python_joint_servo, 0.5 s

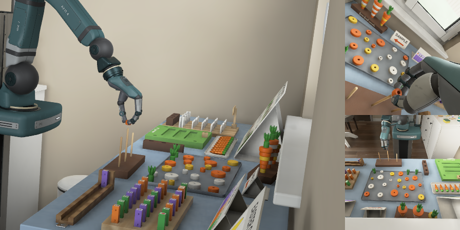R joints 16 -1 131 13 0, 488 -104 161, 0 0 -100, 96 -26 0, 9, tips 15 34 123, 24 59 125, 6 57 124. Torso joints 487. Base. Camera 1016 -1806 515, -22 96 -18, 97 24 10
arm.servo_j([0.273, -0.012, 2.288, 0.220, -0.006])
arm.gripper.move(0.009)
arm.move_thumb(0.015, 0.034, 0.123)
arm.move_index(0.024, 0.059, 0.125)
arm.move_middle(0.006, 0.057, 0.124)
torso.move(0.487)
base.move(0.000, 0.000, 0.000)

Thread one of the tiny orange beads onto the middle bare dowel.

arm.servo_j([0.272, 0.009, 2.302, 0.186, -0.005])
arm.gripper.move(0.000)
arm.move_thumb(0.016, 0.044, 0.120)
arm.move_index(0.023, 0.052, 0.123)
arm.move_middle(0.006, 0.054, 0.122)
